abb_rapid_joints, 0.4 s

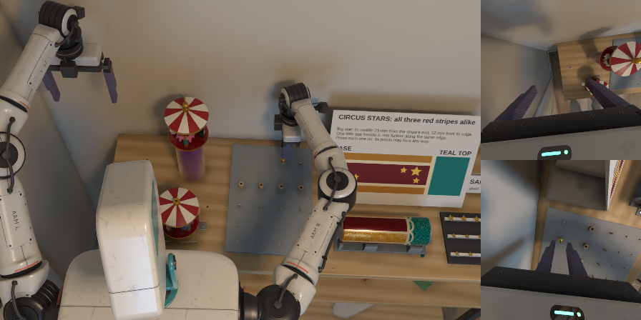R joints 91 31 -100 51 -83 84 -72, 612 -303 91, 0 0 -100, -100 -3 0, 29. L joints 133 14 -132 44 -42 103 -160, 560 215 398, 0 0 -100, 0 -100 0, 128. Torso joints 334. Base. Camera -253 -147 1483, 51 -1 -86, 2 -100 3
T_ROB_R: MoveAbsJ [91.5,31.1,-100.3,51.1,-82.9,83.7,-72.3], vmax, fine, tool0;
T_ROB_R: g_MoveTo 28.8;
T_ROB_L: MoveAbsJ [133.1,13.6,-132.3,43.9,-41.7,102.5,-160.3], vmax, fine, tool0;
T_ROB_L: g_MoveTo 128.0;
Set_torso [333.7];
Set_base [0.0,0.0,0.0];

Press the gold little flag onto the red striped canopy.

T_ROB_R: MoveAbsJ [91.0,30.9,-100.2,50.8,-83.1,82.9,-72.3], vmax, fine, tool0;
T_ROB_L: MoveAbsJ [133.0,13.6,-132.3,43.8,-41.7,102.6,-160.4], vmax, fine, tool0;
Set_base [-0.2,0.1,0.0];
